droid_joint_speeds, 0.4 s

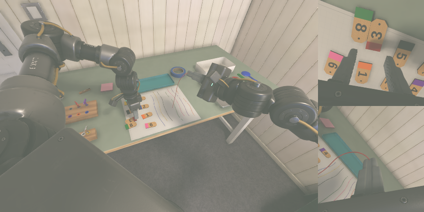R joints 73 13 -70 110 -27 -28 25, 524 169 305, 36 91 -19, 54 -4 84, 0. L joints 102 59 -117 122 -72 -3 122, 411 384 53, 0 -1 -100, 50 87 -1, 46. Torso joints 655. Camera 116 43 587, 56 36 -74, 54 -84 0

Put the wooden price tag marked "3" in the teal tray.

[0.00, 0.00, 0.00, 0.00, 0.00, -0.01, 0.03, 1.00, 0.00, 0.01, 0.00, 0.00, 0.00, -0.01, -0.01, 0.59, 0.000]
